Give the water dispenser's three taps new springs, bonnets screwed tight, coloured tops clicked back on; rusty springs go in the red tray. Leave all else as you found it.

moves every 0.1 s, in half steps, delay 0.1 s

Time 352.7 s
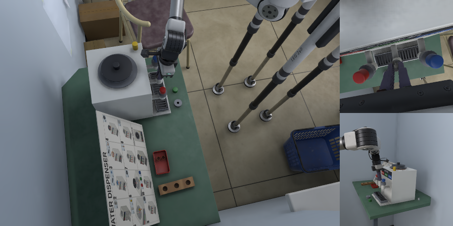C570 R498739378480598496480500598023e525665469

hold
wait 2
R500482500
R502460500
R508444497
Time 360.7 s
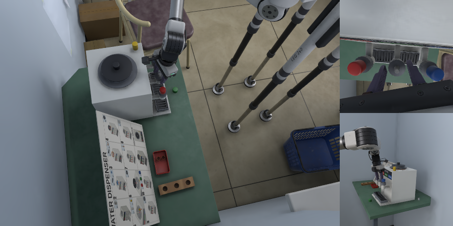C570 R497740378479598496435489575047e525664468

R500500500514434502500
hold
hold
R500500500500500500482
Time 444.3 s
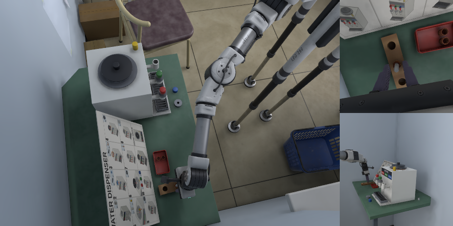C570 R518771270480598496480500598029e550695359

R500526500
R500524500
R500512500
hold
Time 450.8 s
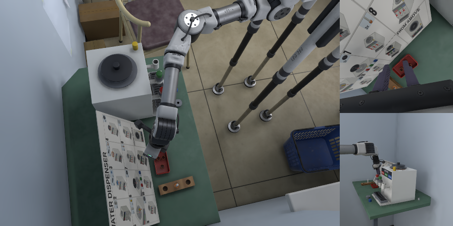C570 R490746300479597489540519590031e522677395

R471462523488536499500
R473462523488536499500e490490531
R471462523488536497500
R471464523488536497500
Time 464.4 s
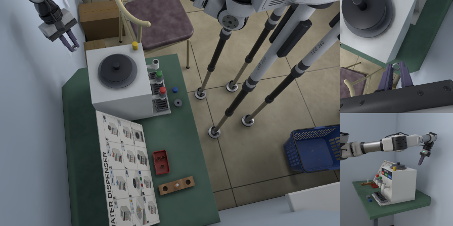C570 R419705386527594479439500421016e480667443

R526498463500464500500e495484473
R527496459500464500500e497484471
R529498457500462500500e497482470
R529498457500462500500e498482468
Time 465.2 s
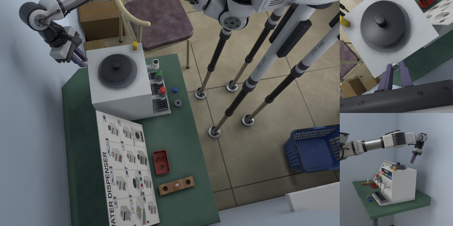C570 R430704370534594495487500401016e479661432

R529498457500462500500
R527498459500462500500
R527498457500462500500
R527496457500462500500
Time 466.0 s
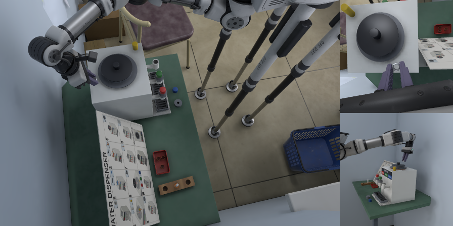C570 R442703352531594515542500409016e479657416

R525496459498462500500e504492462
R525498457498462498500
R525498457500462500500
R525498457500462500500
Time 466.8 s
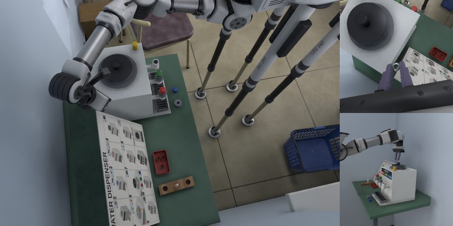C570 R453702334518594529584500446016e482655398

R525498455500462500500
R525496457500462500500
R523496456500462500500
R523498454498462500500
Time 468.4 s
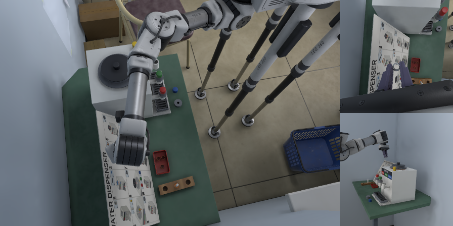C570 R473700296482594529586500551016e495654368

R510500483500486500500
hold
hold
B499500500
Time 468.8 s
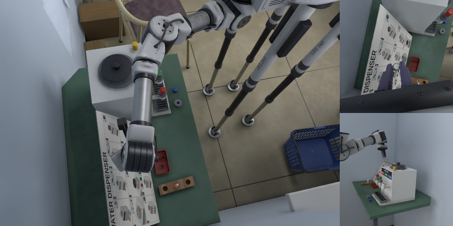C570 R476700292479594527580500561016e497654366

B491500500
B478500500
B462500499
B450501499
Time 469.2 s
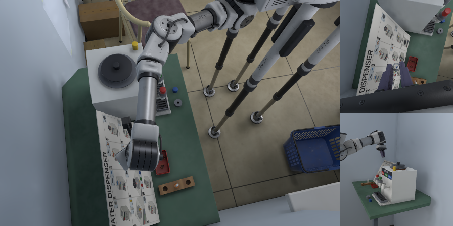C570 R480700294480594528580499560016e501654367

B443501498
B442501499
B447501499
B456500499
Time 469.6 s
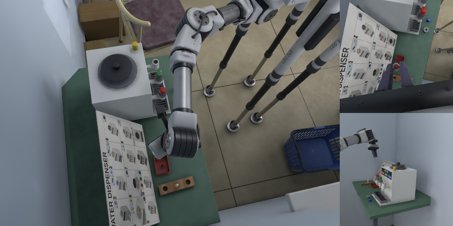C570 R506699302479594527580500560016e528654376

B470500499
B486500500
hold
hold
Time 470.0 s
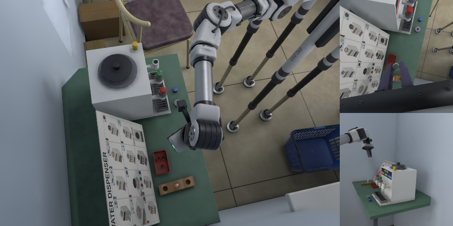C570 R514699305479594527580500560016e535654378

hold
hold
hold
hold
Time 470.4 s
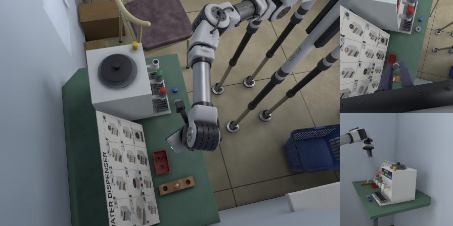C570 R513699304480594527580500560016e535654378

hold
hold
R501518490500490500500
R503538478500478500500
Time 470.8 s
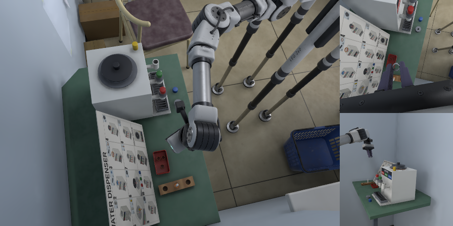C570 R513700304479594527580500560016e535654378

R506556468500470500500
R506562462500466500500
R505568460500464500500
R505568460498462500500
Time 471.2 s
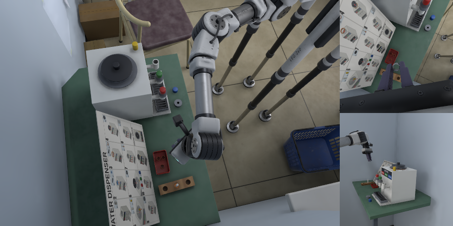C570 R514712297474594523564499577016e535659375

R507568460498462500500
R507568460498462500500
R505568460500462500500
R507568460500462500500
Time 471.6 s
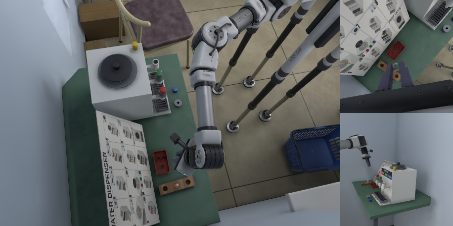C570 R515728288468594513537499593016e536668371

R509568461498462500500
R507568460498464500500
R507568459498464500500
R507568459500462500500
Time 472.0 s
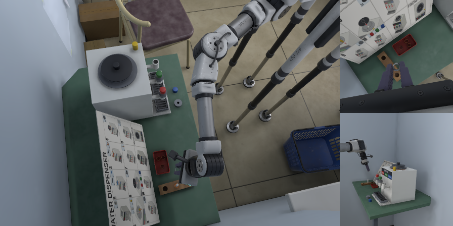C570 R517743279466594504511500599016e539676367

R507566460500462500500
R508564463498464500500
R506554468498470500500
R505542476498476500500
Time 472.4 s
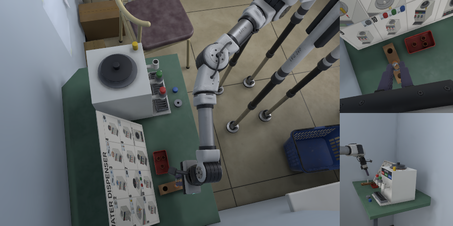C570 R518756272466594495485500599016e542683364

R504522486
R500506496500496500500
R500500500
hold
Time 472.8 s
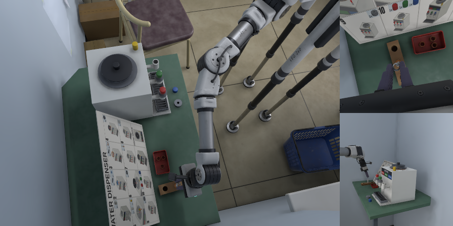C570 R519759270467594493479500598016e543685363

R500502500
R500514502
R500528502
R500538500
R500538500
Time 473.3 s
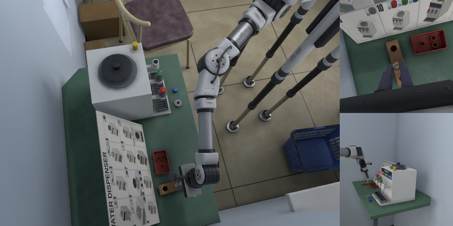C570 R519763270467594493479500598016e543688362

R500540500
R500540500
R500538500
R500532502
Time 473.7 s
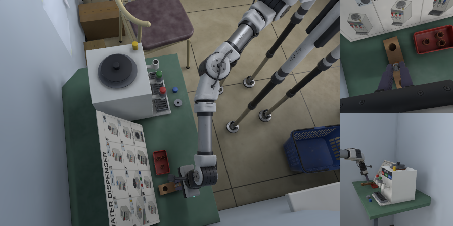C570 R519771270467594493479500598016e545693361

R500520500
R500512500500500500510
R500504500500500500509
hold
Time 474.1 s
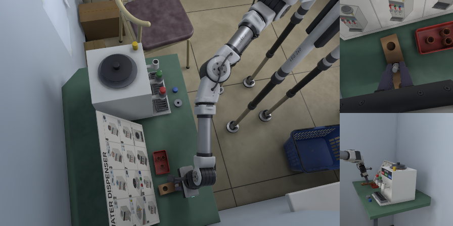C570 R519775270467594493479500598016e546694361

hold
hold
hold
hold
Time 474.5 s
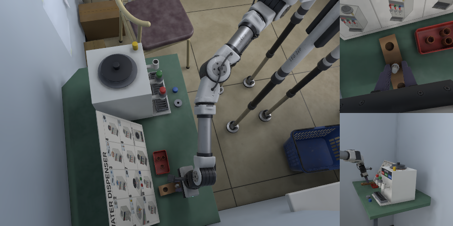C570 R519775270466594493479500598025e546694361

hold
hold
hold
R500494500503500492500
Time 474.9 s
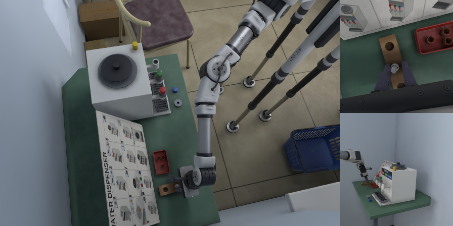C570 R519775270467594493479500598025e546694361

R500486500504500484500
R500482500504500482500
R500482500504500482500
R500486500501500488500
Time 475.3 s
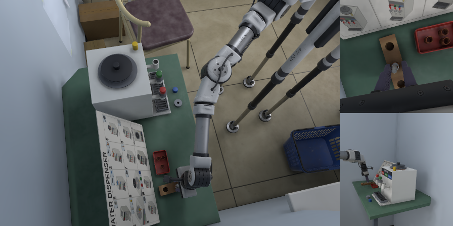C570 R519772270478597496479500598025e548694360

R500492500
hold
hold
R498500500500500500481
hold
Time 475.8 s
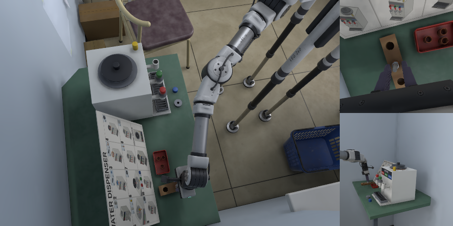C570 R519771270480598496479500598025e547694360

R500500500
hold
hold
hold
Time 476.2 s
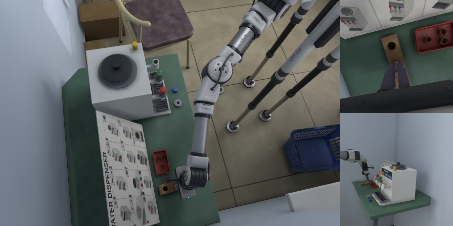C570 R518771270480598496479500598008e547694360

R500500500500500500497
R500500500500500500497
R500500500500500500497
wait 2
R500480500
R500460504
R493446523
R488444549
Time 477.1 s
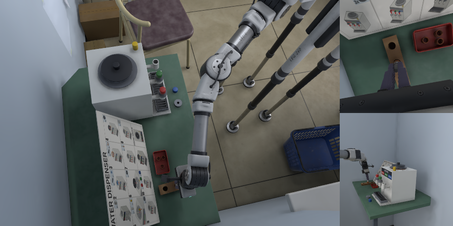C570 R519765271480598495479500598008e546692361

R484440571
R484436585
R484434591
R482434590
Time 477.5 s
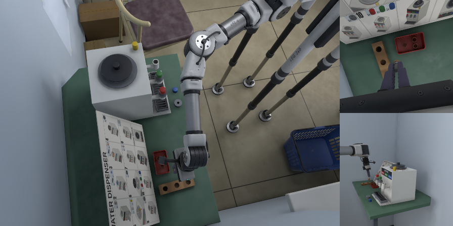C570 R515752286479598495479500598008e531681376

R482434590
R481434592
R481436592
R482436590
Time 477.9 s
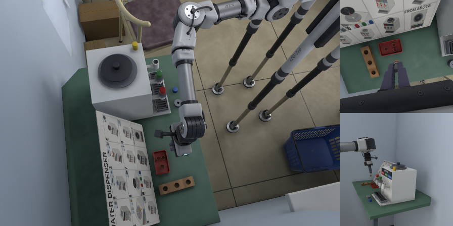C570 R511737308479598495479501598008e519668401

R484436591
R483436593
R481444596
R480454600
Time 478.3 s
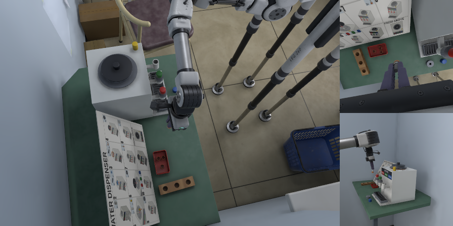C570 R507724327480598495479500598008e517659421

R480466604
R480476608
R477486610500500500500
R477494610e518502607
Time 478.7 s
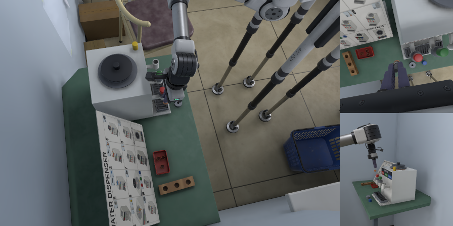C570 R503718350479598495479500598008e519655443

R477498610
R477500610
R479500610
R480500608
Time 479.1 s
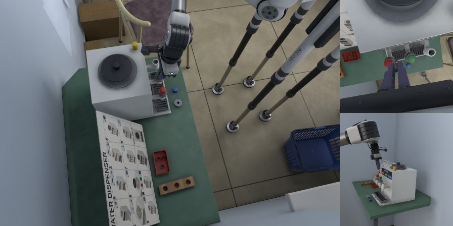C570 R498718373479598495479501598008e525657466

R480500606
R481500598
R485500577
R490500553
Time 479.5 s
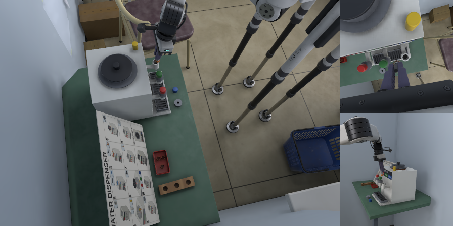C570 R495718392479598495479500598008e533658480

R495502528
hold
R500500500
hold
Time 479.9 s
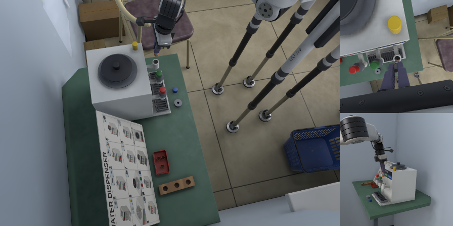C570 R494718397479598496479500598008e537658485

hold
hold
R500522500
R498542498
R498554498
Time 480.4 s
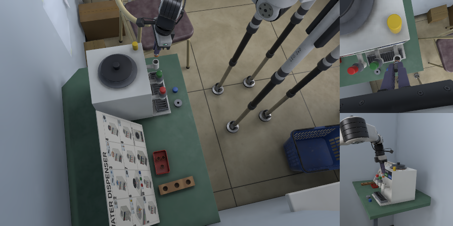C570 R494721397479598496479500598008e537659485

R500556498
R502550500
R500542500
R500538500
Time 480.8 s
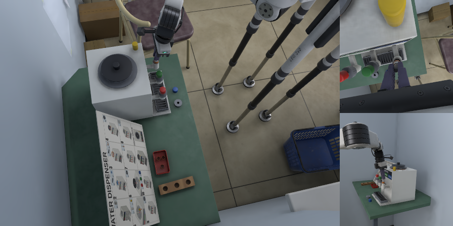C570 R493733397479598496479500598008e535665485

R502538498
R502524500
R502512500500500498515
hold
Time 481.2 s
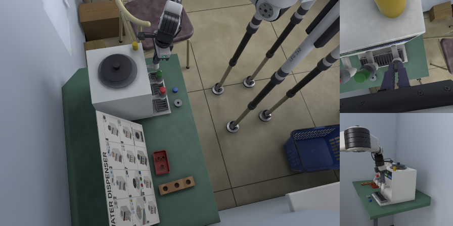C570 R493738397479598496479500598008e534667485

hold
R500502500
hold
hold
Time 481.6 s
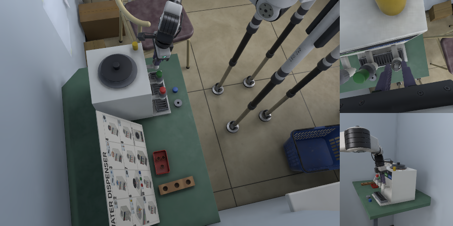C570 R493739397480598496479500598023e534668485

hold
hold
R500480500
R502460500
R506444501
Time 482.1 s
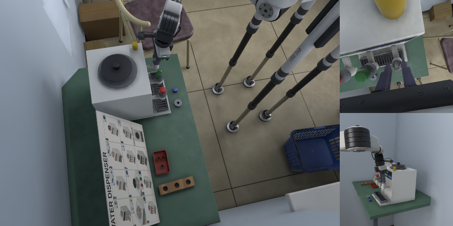C570 R493736397480598496479500598023e534667485

R516442500500500500525
R538458500
R559486497
R558520483
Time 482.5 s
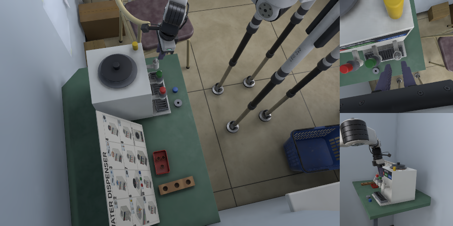C570 R499726397480598496479500598024e536661486

R546548467
R536570452500500500500e460534461
R531580443e452542446
R531584441e452546442
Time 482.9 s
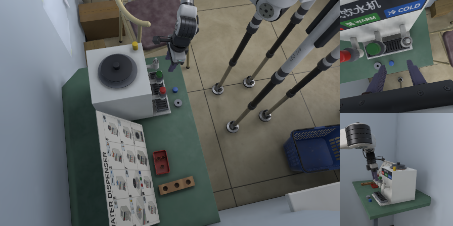C570 R509737389480598496480500598048e533664482

R531584441
R531584441
R531582441
R529580443
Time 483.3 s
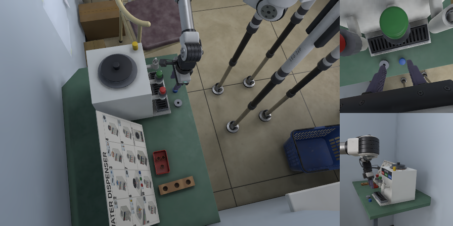C570 R516757375480598496480500598048e521676465

R526574447
R521558460
R515538474e491534469
R508518487
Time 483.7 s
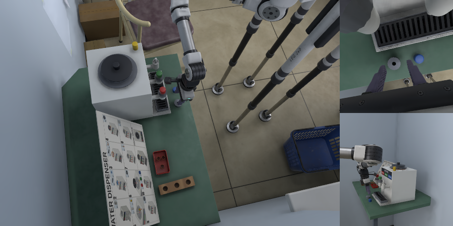C570 R521770366480598496480500598048e517685454

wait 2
R500500500
R500502500
R500516498
R500532498
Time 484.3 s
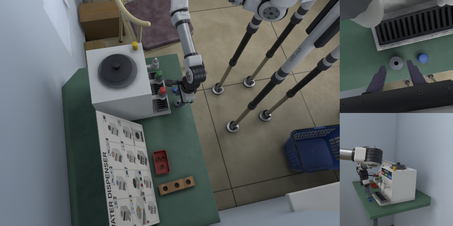C570 R521771365480598496479500598048e517686453

R500538498
R500536498
R500526500
R500514500
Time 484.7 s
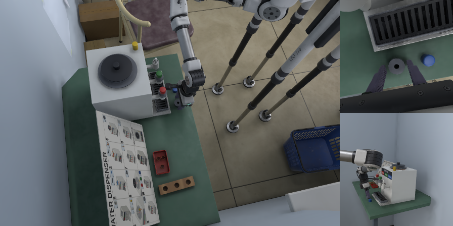C570 R521779365480598496479500598048e516690452

hold
hold
R500498500500500500478
hold
R500500500
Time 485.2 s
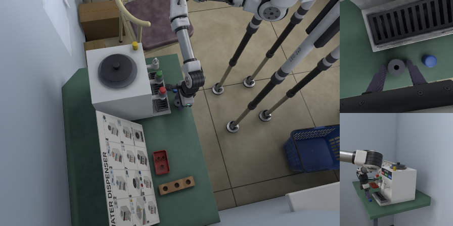C570 R521780365480598496479500598048e516691451

hold
hold
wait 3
R500480502
R500458504
